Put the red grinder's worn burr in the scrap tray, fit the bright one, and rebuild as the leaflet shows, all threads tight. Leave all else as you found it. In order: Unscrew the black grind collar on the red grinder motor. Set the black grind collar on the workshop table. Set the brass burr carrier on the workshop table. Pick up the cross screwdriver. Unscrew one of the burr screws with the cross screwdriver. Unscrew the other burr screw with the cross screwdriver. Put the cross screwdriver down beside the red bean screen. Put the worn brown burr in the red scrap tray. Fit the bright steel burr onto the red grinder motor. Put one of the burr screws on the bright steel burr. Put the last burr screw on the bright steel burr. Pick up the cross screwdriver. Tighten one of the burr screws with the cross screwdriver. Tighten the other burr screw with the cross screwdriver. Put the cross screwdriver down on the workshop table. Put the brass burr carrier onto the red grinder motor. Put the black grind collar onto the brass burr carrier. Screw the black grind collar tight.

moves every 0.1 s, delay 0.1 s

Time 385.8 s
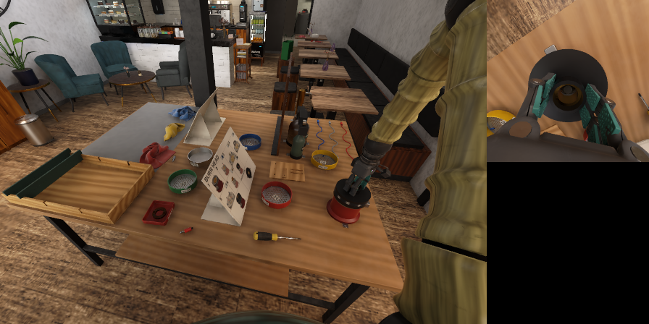C541 R623660400500600500410500455055e594499345 E484540

R499501499499553500500
R498501499499553500500
R498501499500553500500e464509516
R498501499500553500500
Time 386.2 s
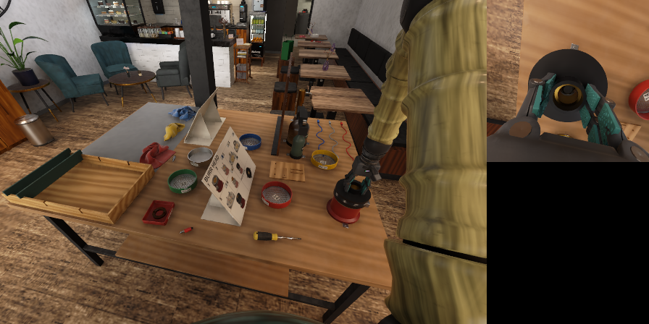C541 R623660400500600500403500525054e579501351 E484540

R499501499499553500500
R499501499499552500500
R499501499499552500500e462518514
R499501499499553500500
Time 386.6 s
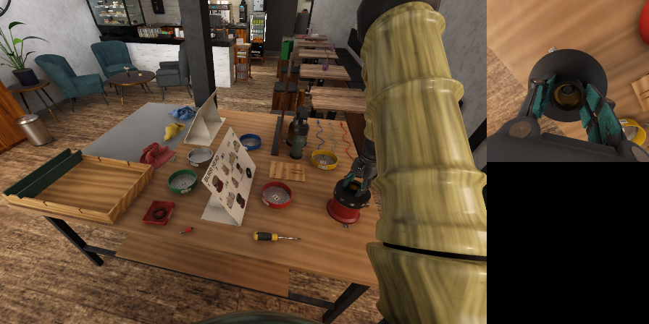C541 R623660400500600501460499592054e564506357 E484540

R498501499499553500500e463523514
R498501499499553500500
R498502498499553500500
R499502498499552500500e469524510
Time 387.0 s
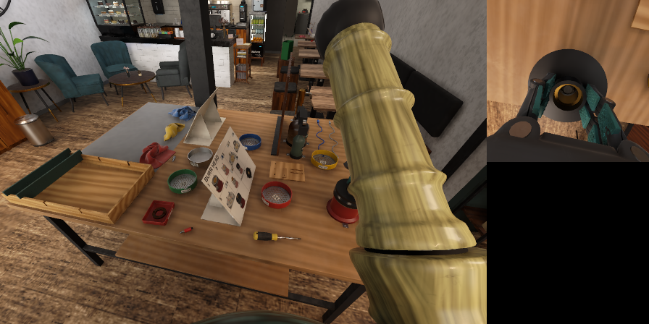C541 R623660401500600501530499595054e549514362 E484540

R499502498499553500500
R498502498499553500500e474525508
R498502498499553501500
R498502498499553501500e482523507
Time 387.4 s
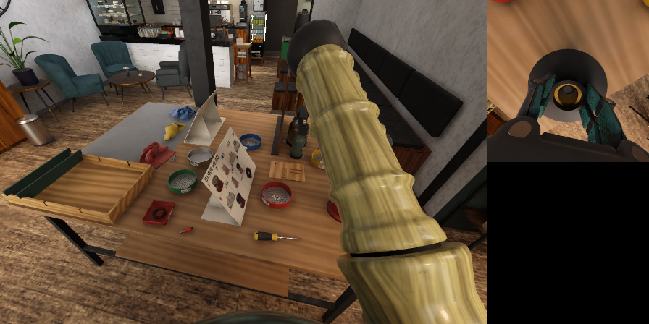C541 R623660401501600501594499535054e537523366 E484540

R498502498499552501500
R498502498499552501500e485520505
R498502498500549501500
R498502498500531501500
